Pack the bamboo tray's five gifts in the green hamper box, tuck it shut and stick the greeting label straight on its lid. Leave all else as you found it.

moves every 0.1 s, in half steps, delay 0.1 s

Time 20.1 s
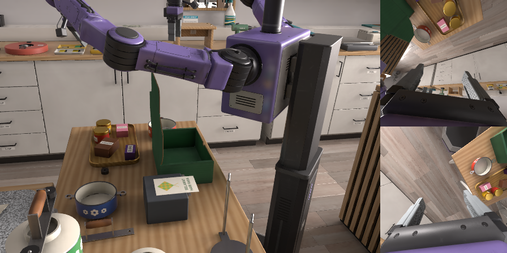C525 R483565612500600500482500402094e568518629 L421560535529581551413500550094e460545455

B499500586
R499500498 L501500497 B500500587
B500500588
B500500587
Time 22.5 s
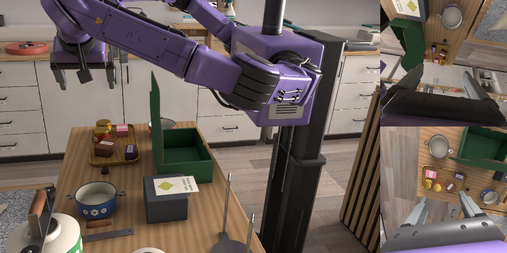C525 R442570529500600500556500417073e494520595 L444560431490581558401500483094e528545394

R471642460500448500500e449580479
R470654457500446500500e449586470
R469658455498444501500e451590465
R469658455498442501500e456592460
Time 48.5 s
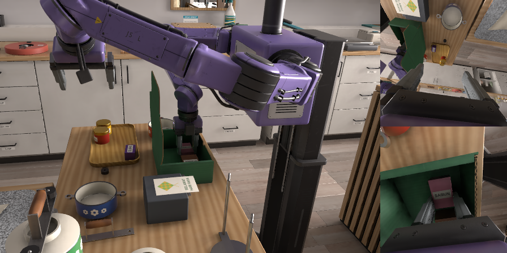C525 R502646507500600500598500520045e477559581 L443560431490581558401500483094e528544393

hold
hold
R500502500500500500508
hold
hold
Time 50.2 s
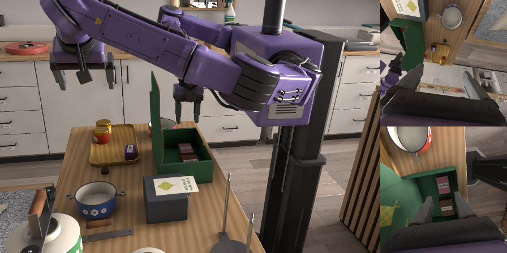C525 R501615513500600499598500520053e482542591 L444560431490581558401500483094e528544393

R432362578495504498500e569466616
R409372571493504499500e564480601
R384390558492506497500e549496575
R363410546490506498500e529506546
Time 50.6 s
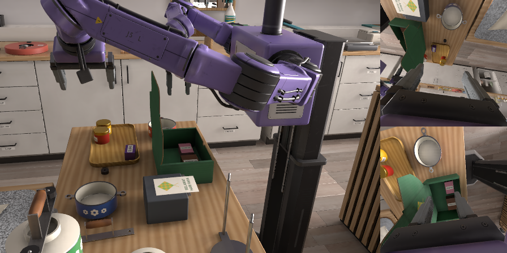C525 R491594524500600496598501518053e491535608 L444560431490581558401500483094e528544393

R344444523488508497500e505514515
R335476503488510497500e482522488
R339520477488510499500e461534462
R352560457488510499500
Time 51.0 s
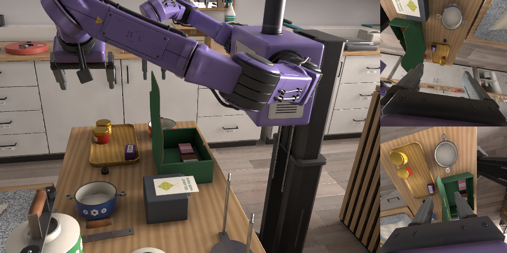C525 R469585528502599490599499514053e494537613 L444560431490581558401500483094e528544393

R380598437489508500500
R410626426489508500500
R446644419490506502500e455570437
R475652419492504501500e461576441
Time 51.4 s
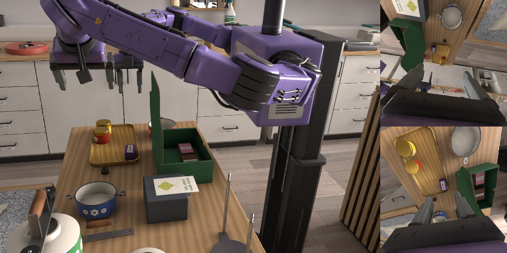C525 R452596520503599485599499511053e487544605 L443561431490581558401500483094e528544393

R502648427e469576450
R518634437496502502500
R524608455
R521580469
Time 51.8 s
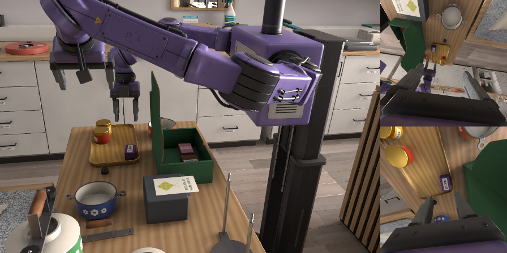C525 R449617509503598482600499509053e481554596 L443560431490581558401500483094e528544393

R514550483
R509528491
hold
hold
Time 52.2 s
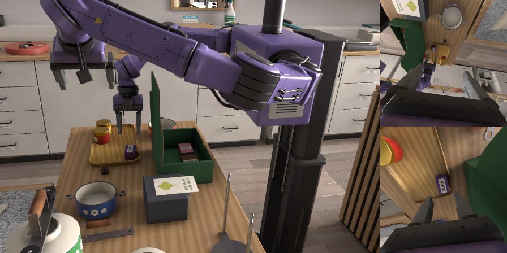C525 R452628505502598481600500508053e480558593 L444560431490581558401500483094e528544393

R502502499
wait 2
R500516500
R500534500500498500500
R501554502e500530500
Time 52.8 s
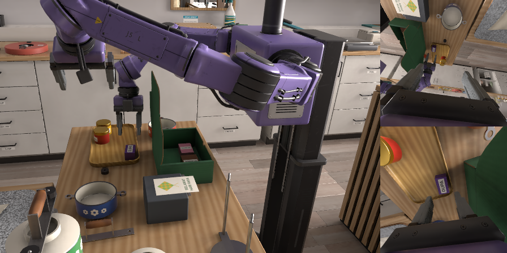C525 R452629505502598481600500508053e480559593 L444560431490581558401500483094e528544393

R501564502e499540494
R501566502500498500500
R500560500
R500554500
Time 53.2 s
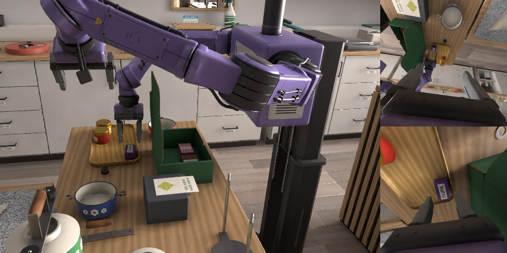C525 R452637505502598481600500509053e480564592 L443560431490581558401500483094e528544393

R500542500
R501528502
hold
hold
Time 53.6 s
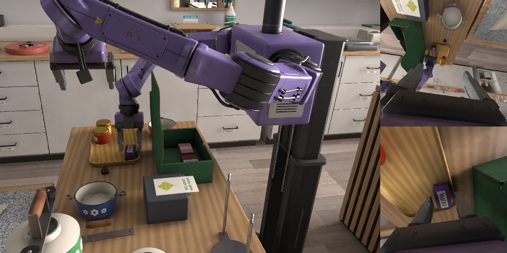C525 R452644505502598481600500510053e480567591 L444560431490581558401500483094e528544393

R500502500
hold
hold
R500500500500500500497
hold
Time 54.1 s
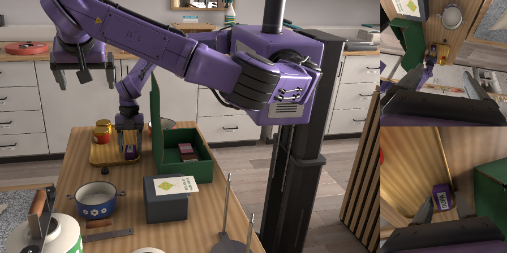C525 R452645505502598481600500510053e480567591 L444560431490581558401500483094e528544393

R500500500500500500497
R500500500500500500497
R500500500500500500497
R500500500500500500497
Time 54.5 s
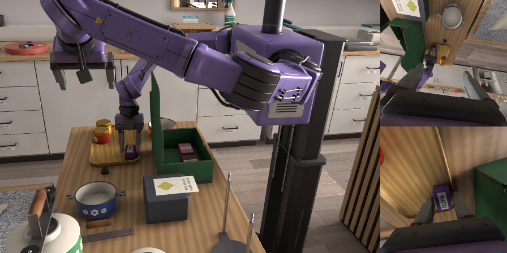C525 R452645505502598481600500510045e480567591 L444560431490581558401500483094e528544393

R500498500500500500497
R501498502500500500497
R501498502500500500497
R501500502500500500497
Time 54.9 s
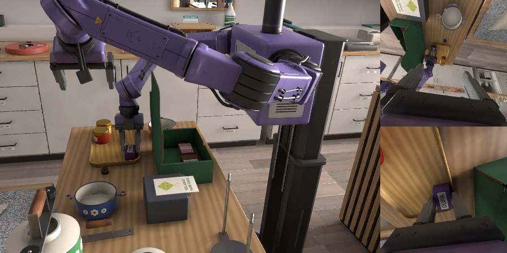C525 R452645505502598481600500510039e480567591 L444560431490581558401500483094e528544393

R500500500500500500497
R500500500500500500497
R500500500500500500497
R502500499500500500497
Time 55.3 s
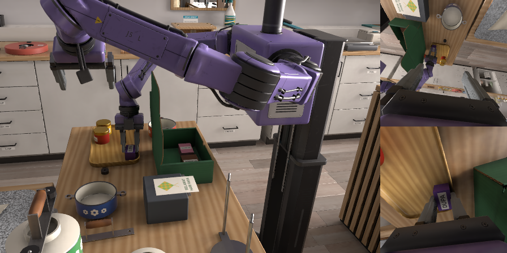C525 R452645505502598481600500510035e480567591 L444560431490581558401500483094e528544393

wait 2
R500496500
R500480500
R498460501
R492432506500502500500e501472513
R484408514500506500500e503460523
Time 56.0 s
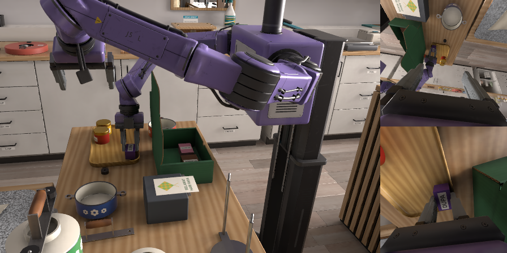C525 R452644505502598481600500510034e480566591 L443560431490581558401500483094e528544393

R476384530500514500500e508448534 Le501504502
R472366545500522500500e515434544
R474352560500530500500e524424555
R483346571500536500500e533422564
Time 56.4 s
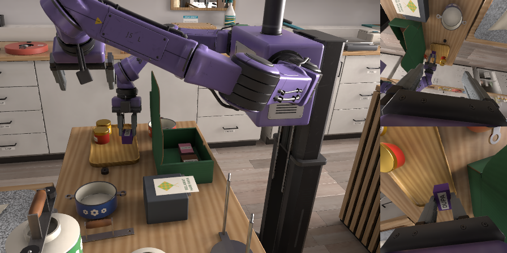C525 R450631508501598481600500506034e481559595 L444561431490581558401500483094e528544393

R502344578500544500500e542422571
R521348582500550500500e554422577
R547356582500560500500e564424579
R572368579499566498500e572432579
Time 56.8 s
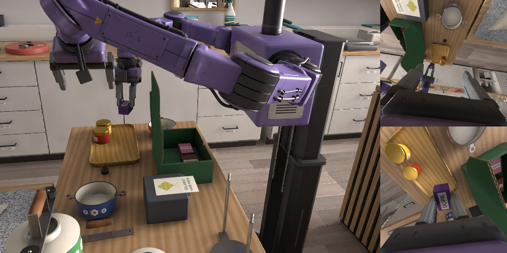C525 R448605519496598481599501484034e486547606 L443560431490581558401500483094e528544394

R603388568501572497500e575440576
R628412552501576497500
R646452523501578497500
R653492489501578497500
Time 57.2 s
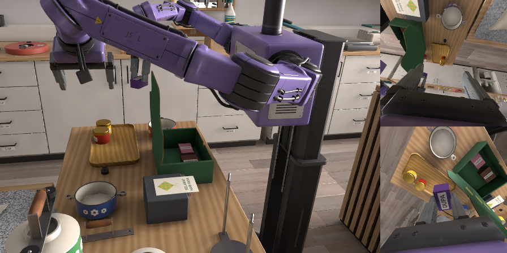C525 R458588529491598482589500455034e497537617 L444560431490581558401500483094e528544394

R640536451501576497500e501440462
R619568423501572497500e470438417
R587592400501566497500e444442374
R559608386499560498500e435452343
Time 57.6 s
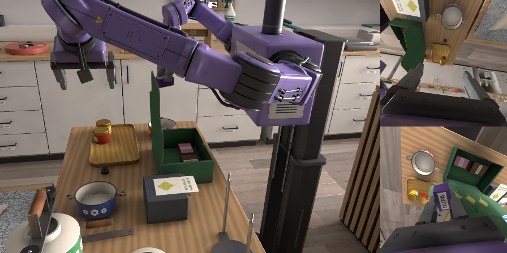C525 R482587526484598488561500420034e500528615 L444560431490581558401500483094e528544393

R533616378499552498500e433472324
R513618376497546499500e439496319
R498612383498536501500e448516333
R489600396498528501500e460530356
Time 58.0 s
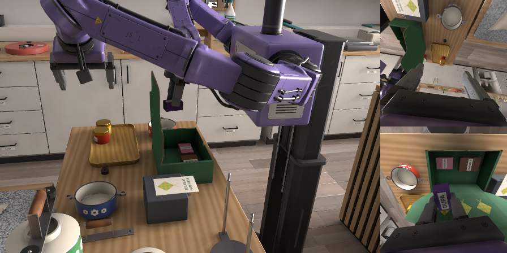C525 R489603509482598494535501406034e491522591 L444560431490581558401500483094e528544393

R487582421498520501500e472534392
R488562444498514501500
R492540466
R495522483
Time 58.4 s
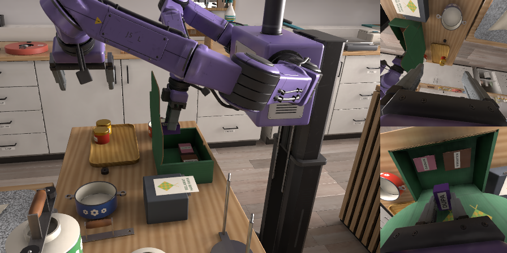C525 R487616496482598497523501403034e485526572 L443561431490581558401500483094e528544393

hold
R498504496
hold
hold
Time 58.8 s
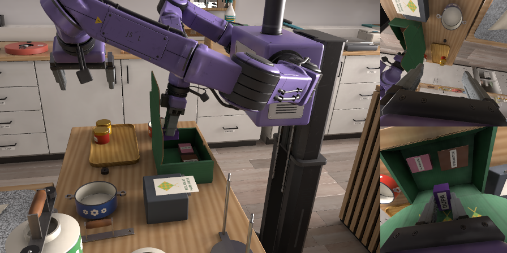C525 R486620493481598497520500402034e485528569 L444560431490581558401500483094e528544393

hold
R502518499
R502536499
R502560499e486532482
R499574498e484542479
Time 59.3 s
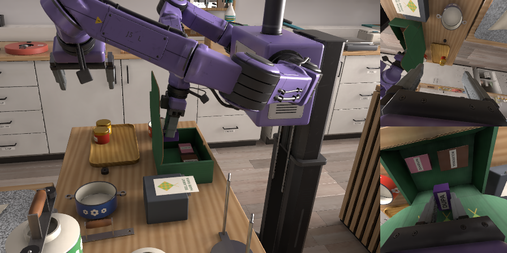C525 R486622493481598496520500402034e484528568 L444560431490581558401500483094e528544393

R499582498e481548478
R500586500e484550474
R500580500
R503574501
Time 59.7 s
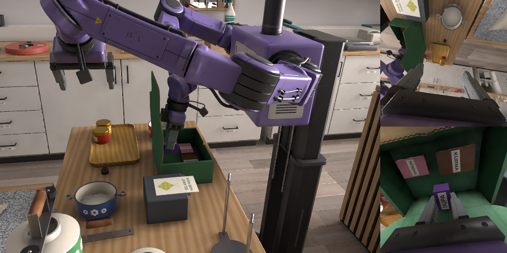C525 R486632492481598497520501402034e482535564 L444560431490581558401500483094e528544393

R500560500
R500546500
R500530500
hold
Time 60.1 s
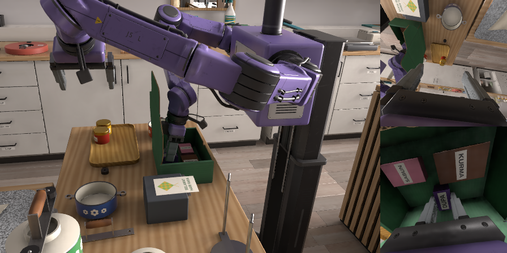C525 R486644492481598497520501402034e481541561 L444560431490581558401500483094e528544393

hold
hold
R501502502500500500536
hold
